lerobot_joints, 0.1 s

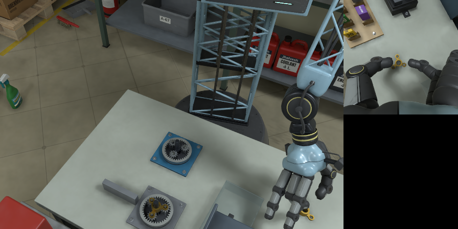R joints -39 53 -24 113 -48 -30 125, 739 290 72, 46 34 -82, 70 -70 11, 35, tips 0 -31 158, 30 123 159, 0 28 160, -30 125 157. Torso joints 696. Camera 1208 16 903, -62 -14 -77, -23 97 0
{"j1.pos": -39.1, "j2.pos": 52.9, "j3.pos": -23.8, "j4.pos": 113.4, "j5.pos": -48.4, "j6.pos": -30.4, "j7.pos": 124.9, "grip.pos": 23, "thumb_x.pos": 0.0, "thumb_y.pos": -30.9, "thumb_z.pos": 158.1, "index_x.pos": 30.3, "index_y.pos": 123.0, "index_z.pos": 158.6, "middle_x.pos": 0.0, "middle_y.pos": 27.9, "middle_z.pos": 160.2, "ring_x.pos": -30.3, "ring_y.pos": 124.7, "ring_z.pos": 156.7, "t1.pos": 696.3}

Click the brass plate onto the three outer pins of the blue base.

{"j1.pos": -39.1, "j2.pos": 54.5, "j3.pos": -23.8, "j4.pos": 112.8, "j5.pos": -47.1, "j6.pos": -31.1, "j7.pos": 123.7, "grip.pos": 23, "thumb_x.pos": 0.0, "thumb_y.pos": -31.1, "thumb_z.pos": 157.5, "index_x.pos": 30.3, "index_y.pos": 124.8, "index_z.pos": 157.1, "middle_x.pos": 0.0, "middle_y.pos": 28.2, "middle_z.pos": 160.4, "ring_x.pos": -30.3, "ring_y.pos": 124.7, "ring_z.pos": 155.9, "t1.pos": 696.2}
